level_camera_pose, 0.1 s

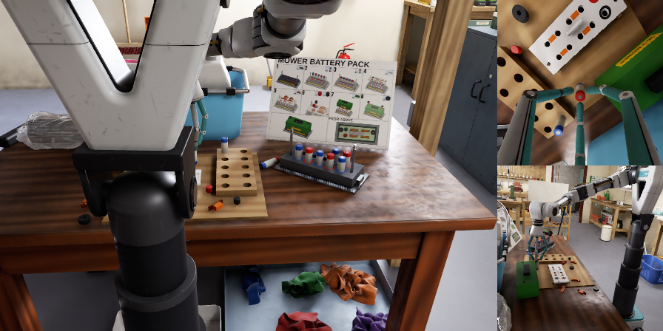R -170 520 1099, 0 100 0, -38 0 92, 30, tips 0 -21 199, 18 11 199, -19 11 200. Base. Camera 596, 0 47 88, 100 0 0
R457630525500600500462500592030t500500500i500500500m500500500 B500500500

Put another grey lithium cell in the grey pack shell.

R458631525500600500462500592031
